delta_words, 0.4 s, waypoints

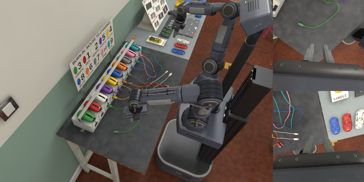R 311 948 1272, -7 100 5, 55 0 83, 26. L 10 971 560, -2 100 9, 97 0 23, 25. Base. Camera 1187, 2 79 61, 100 -2 0

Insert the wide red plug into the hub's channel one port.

R right 0 L right 53 down 32 away 93 tipaway 2 cw 30 B500500500
